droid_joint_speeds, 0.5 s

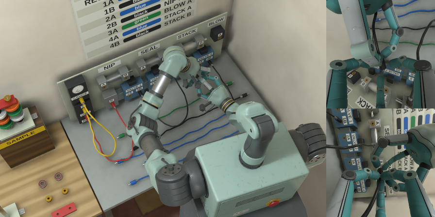R joints 2 8 -21 112 8 -25 49, 554 -69 238, 93 36 -1, 22 -54 81, 5, tips 0 -11 133, 8 5 133, -10 6 134. L joints 55 6 -45 82 88 -107 33, 576 -65 239, 17 -48 -86, -56 68 -48, 41, tips 0 29 133, 24 -14 133, -24 -15 132. Torso joints 509. Base. Camera -395 384 1761, 49 -15 -86, -31 -95 -1

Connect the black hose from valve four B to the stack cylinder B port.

[0.07, 0.00, 0.09, -0.14, -0.03, 0.09, -0.01, 1.00, 0.000, 0.000, 0.000, 0.000, 0.000, 0.000, 0.000, 0.000, 0.000, -0.10, 0.28, 0.06, 0.57, 0.00, 0.00, 0.36, 0.71, 0.000, 0.000, 0.000, 0.000, 0.000, 0.000, 0.000, 0.000, 0.000, 0.000, 0.000, 0.000, 0.000]
